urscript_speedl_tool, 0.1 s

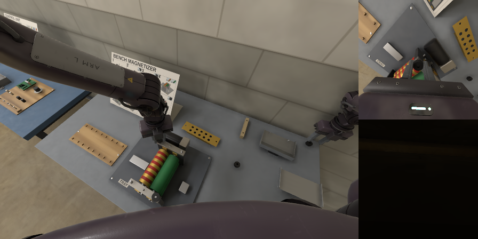R 663 636 336, 0 100 0, 94 0 -34, 39. L -82 532 287, 0 100 0, 96 0 27, 25. Base. Camera 1511, 0 81 59, 100 0 0

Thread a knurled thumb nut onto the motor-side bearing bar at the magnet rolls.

speedl(in_tool([0.000, 0.000, 0.000, 0.00, 0.00, 0.00]), a=5) # right
rq_move(164) # right
speedl(in_tool([0.003, 0.000, 0.002, 0.00, 0.00, 0.00]), a=5) # left
rq_move(171) # left
set_base([0.000, 0.000, 0.00])
